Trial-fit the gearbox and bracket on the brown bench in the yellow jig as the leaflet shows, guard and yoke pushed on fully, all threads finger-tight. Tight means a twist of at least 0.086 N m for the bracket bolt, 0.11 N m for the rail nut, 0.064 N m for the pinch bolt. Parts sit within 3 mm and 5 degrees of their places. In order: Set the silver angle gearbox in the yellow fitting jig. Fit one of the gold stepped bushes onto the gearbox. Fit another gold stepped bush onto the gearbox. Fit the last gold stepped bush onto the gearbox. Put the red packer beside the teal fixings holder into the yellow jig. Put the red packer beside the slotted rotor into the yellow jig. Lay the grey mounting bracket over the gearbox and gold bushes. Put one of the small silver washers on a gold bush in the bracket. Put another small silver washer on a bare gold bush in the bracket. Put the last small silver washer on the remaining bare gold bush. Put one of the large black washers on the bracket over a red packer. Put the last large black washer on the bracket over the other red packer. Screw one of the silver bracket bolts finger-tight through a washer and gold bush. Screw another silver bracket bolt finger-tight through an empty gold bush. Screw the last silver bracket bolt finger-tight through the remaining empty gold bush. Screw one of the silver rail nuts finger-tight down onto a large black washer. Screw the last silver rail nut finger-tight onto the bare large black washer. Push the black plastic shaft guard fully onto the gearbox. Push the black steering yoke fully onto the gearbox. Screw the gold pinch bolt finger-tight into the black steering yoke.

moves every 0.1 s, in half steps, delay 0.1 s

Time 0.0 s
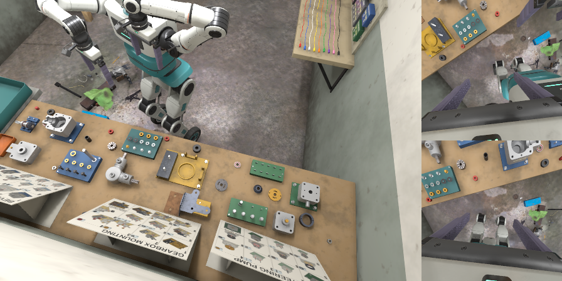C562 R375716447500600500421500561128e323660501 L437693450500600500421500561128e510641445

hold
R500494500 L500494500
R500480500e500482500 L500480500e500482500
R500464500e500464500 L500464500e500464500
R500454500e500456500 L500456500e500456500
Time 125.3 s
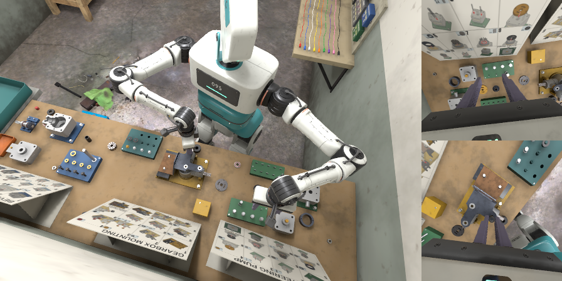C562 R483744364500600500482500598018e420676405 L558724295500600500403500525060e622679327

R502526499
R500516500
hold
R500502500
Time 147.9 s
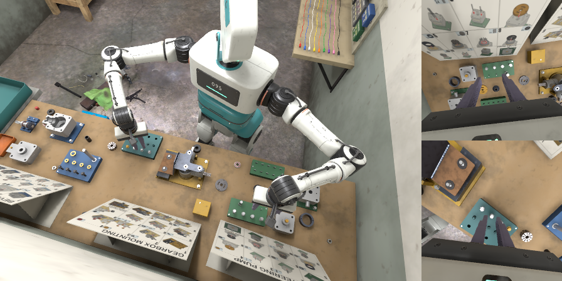C562 R422759374500600500404500473024e400687445 L558724295500600500403500525060e622680327

R500530500500496500500
R500526500
R500520500
hold
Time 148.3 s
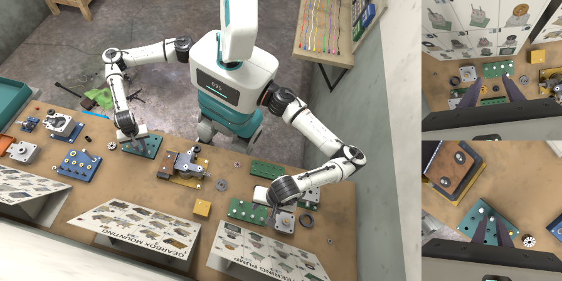C562 R422764374500600500404500471024e400689445 L558724295500600500403500525060e622680327

hold
hold
R500500500500500500475
hold
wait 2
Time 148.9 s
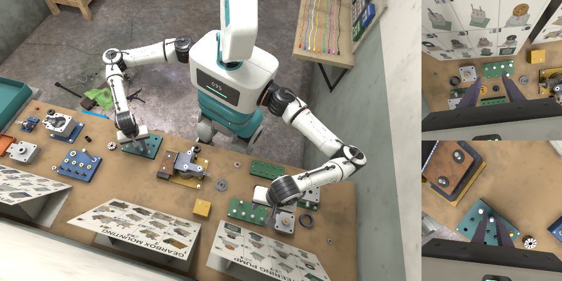C562 R422766374500600500404500471024e400690445 L558724295500600500403500525060e622680327

hold
hold
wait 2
R500488500
R500470500
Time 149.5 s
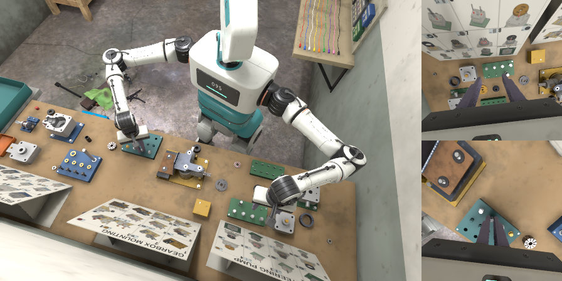C562 R422766374500600500404500471011e400690445 L558724295500600500403500525060e622680327

R500442500e498472501
R500418500e497460502
R500402500 Le501498502
R503398501500496500500
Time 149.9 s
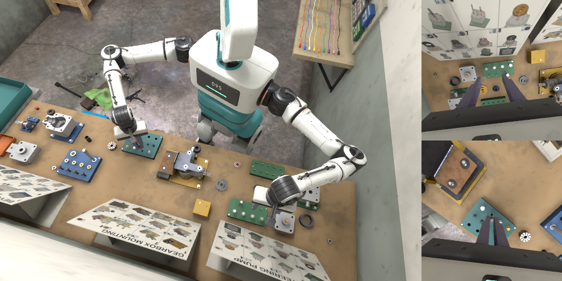C562 R422754374500600500404500471011e400684445 L558724295500600500403500525060e622680327

R511408495500484500500
R524430489501470502500
R540458482501448502500
R555484479502430499500
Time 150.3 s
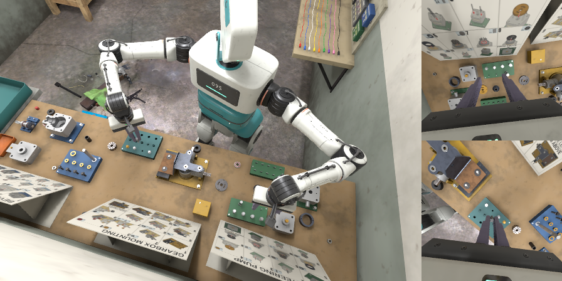C562 R425735373500600499409499460011e401676443 L558724295500600500403500525060e622679327

R563496477502418499500
R567500474500414500500
R570502472500412500500e519494448
R570502472499410498500
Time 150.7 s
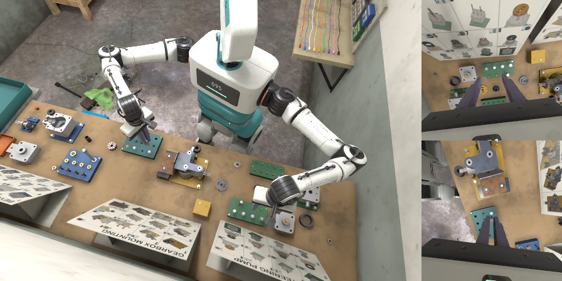C562 R438732368499600500447500416011e404676433 L558724295500600500403500525060e622679327

R568500473499410498500
R568500473499410498500
R567500472500410500500
R569500471500410500500e534498445
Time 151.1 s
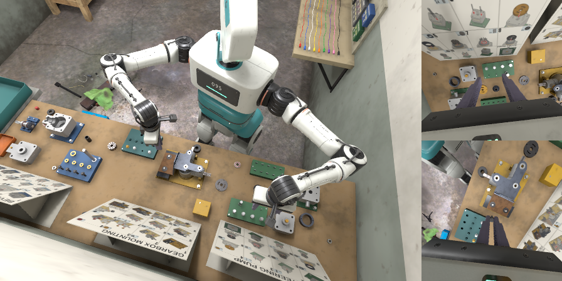C562 R453732362500600500512500401011e409676421 L558724295500600500403500525060e622679327

R570500472500410500500e535496450
R568500473499410498500e539498449
R568500473499410498500
R568500473499410498500
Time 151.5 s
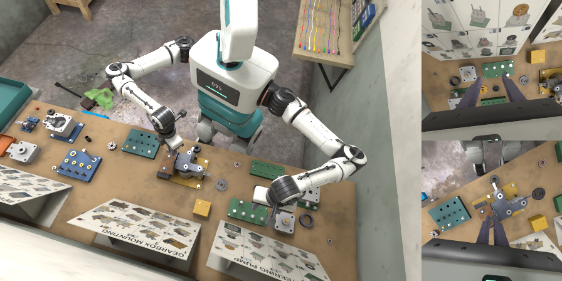C562 R469732356500600500572501431011e417675409 L558724295500600500403500525060e622679327

R568500473498410501500
R568500473498410501500
R568500473500412500500
R564502474499416498500e550496463
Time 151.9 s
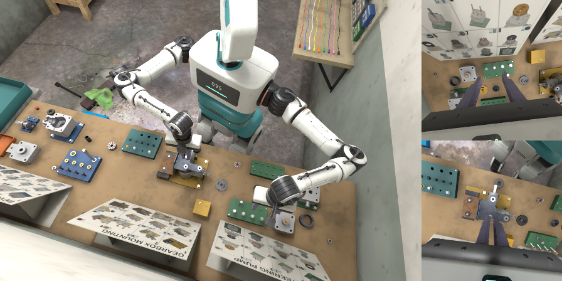C562 R484732350499600500600501492011e428676398 L558724295500600500403500525060e622679327

R553504479499432498500
R538508485499450498500
R521516492500470500500
R508524497500488500500
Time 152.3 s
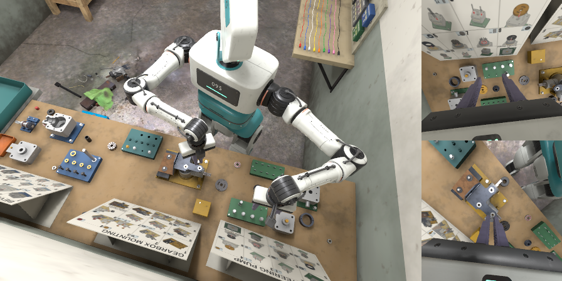C562 R495733345500600500591500542011e437676392 L558724295500600500403500525060e622679327

R502520499
R500510500
R500502500500500500500
hold
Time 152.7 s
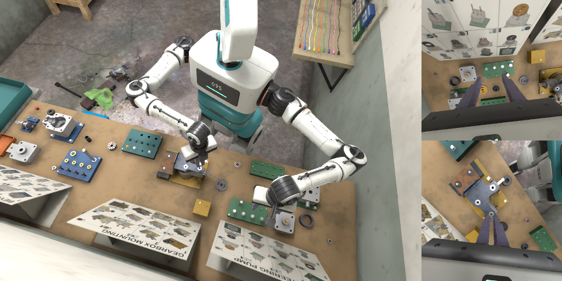C562 R496737345500600500588500547011e438679391 L558724295500600500403500525060e622679327

hold
R498500501
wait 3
R500510500
R497520499
